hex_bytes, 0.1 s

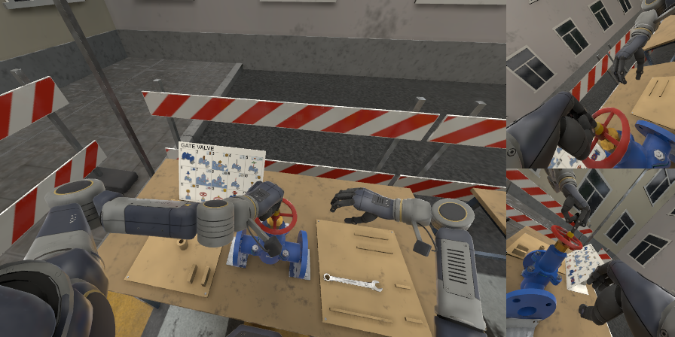R 272 517 325, -38 89 24, -75 -45 47, 40, tips 15 19 125, 21 74 125, 4 74 125, -12 75 122, -27 77 109. L 62 462 309, 24 93 28, -60 37 -71, 0, tips 21 -44 81, 17 -50 125, 6 -44 75, -10 -40 67, -22 -39 60. Base. Camera 1540, 0 70 71, 100 0 0

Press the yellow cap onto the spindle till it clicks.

7FB7FF80280080080095A8008008008008008008008008008008008008008008007F67E27D3800800800FFF800800800800800800800800800800800800800800800800800800
